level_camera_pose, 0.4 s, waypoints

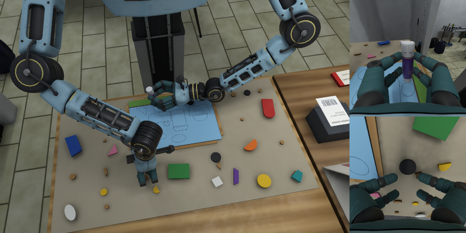R -121 782 259, -18 98 -5, 31 1 -95, 33, tips 19 -24 109, 19 25 110, -19 25 109, -19 -25 109. L -93 722 506, -99 17 1, 1 1 100, 16, tips 19 16 130, 19 -16 131, -19 -16 131, -19 16 131. Base. Camera 805, -2 86 50, 100 2 0
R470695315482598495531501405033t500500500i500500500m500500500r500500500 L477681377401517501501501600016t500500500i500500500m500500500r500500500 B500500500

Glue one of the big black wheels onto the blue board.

R470701315482598493532500405033m500499500r500501500 L477687376401517501501500600001t500479491i500537476m500537476r500465478
